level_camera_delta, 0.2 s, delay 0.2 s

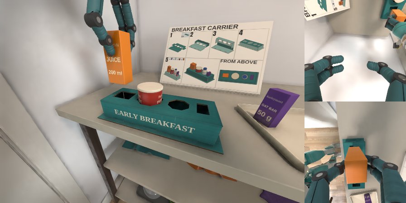R -79 2 262, 0 100 2, 35 -2 94, 32, tips 0 -24 145, 12 25 146, -12 24 146. L -25 -264 411, -43 82 38, -44 18 -88, 49, tips 0 34 131, 12 -32 132, -12 -33 132. Base. Head 20 28. Camera 172, 0 47 88, 100 0 0

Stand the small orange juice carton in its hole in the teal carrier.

R502508501501500501485t500525490i500479493m500479493 L501500500500500500501t500500501i500500500m500499500 B500500500 E501500
